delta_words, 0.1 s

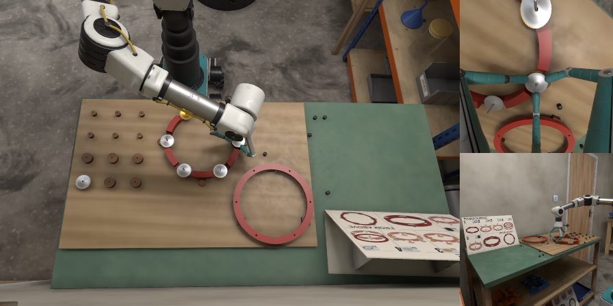R 84 1006 389, 0 100 0, 100 0 0, 35, tips 0 -23 166, 21 12 167, -21 12 167. Base. Camera 1020, 5 94 33, 100 -6 0

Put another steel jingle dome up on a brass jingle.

R down 6 close 3t500501500i498499500m501500500
